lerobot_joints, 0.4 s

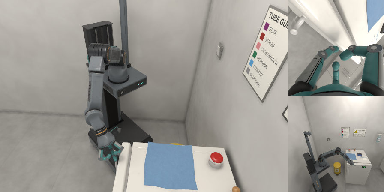R joints 47 55 87 58 33 -88, 593 -401 866, 58 3 -81, 74 -43 51, 9, tips 0 0 147, 16 9 108, -16 9 108. Torso joints 541. Camera 1100 -665 1713, -59 53 -62, 66 75 2
{"j1.pos": 46.5, "j2.pos": 55.3, "j3.pos": 87.5, "j4.pos": 58.0, "j5.pos": 33.3, "j6.pos": -88.0, "grip.pos": 7, "thumb_x.pos": 0.0, "thumb_y.pos": 0.4, "thumb_z.pos": 147.1, "index_x.pos": 16.4, "index_y.pos": 9.3, "index_z.pos": 108.0, "middle_x.pos": -16.4, "middle_y.pos": 9.4, "middle_z.pos": 108.1, "t1.pos": 540.6}

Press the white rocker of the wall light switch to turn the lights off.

{"j1.pos": 41.5, "j2.pos": 40.7, "j3.pos": 102.7, "j4.pos": 59.5, "j5.pos": 32.6, "j6.pos": -90.9, "grip.pos": 7, "thumb_x.pos": 0.0, "thumb_y.pos": -0.2, "thumb_z.pos": 146.5, "index_x.pos": 17.0, "index_y.pos": 9.6, "index_z.pos": 107.7, "middle_x.pos": -17.0, "middle_y.pos": 9.7, "middle_z.pos": 107.9, "t1.pos": 540.5}
